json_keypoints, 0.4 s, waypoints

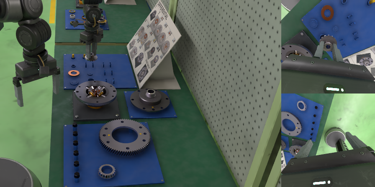R 419 -359 312, 0 0 -100, -73 -69 0, 110. L 496 263 142, 0 0 -100, 55 83 0, 28. Base. Camera 707 -1318 987, 2 83 -55, 100 3 9
{"right": {"points": [418.8, -358.7, 432.3, 466.3, -314.2, 312.4, 372.0, -403.7, 312.3]}, "left": {"points": [495.7, 262.5, 261.5, 508.7, 282.8, 141.6, 482.5, 243.1, 141.5]}, "base": [0.0, 0.0, 0.000]}

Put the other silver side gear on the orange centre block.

{"right": {"points": [419.8, -359.8, 431.6, 467.2, -315.1, 311.7, 372.9, -404.6, 311.5]}, "left": {"points": [534.9, 104.7, 261.1, 546.2, 122.4, 141.2, 523.3, 87.7, 141.1]}, "base": [0.1, 0.0, 0.000]}
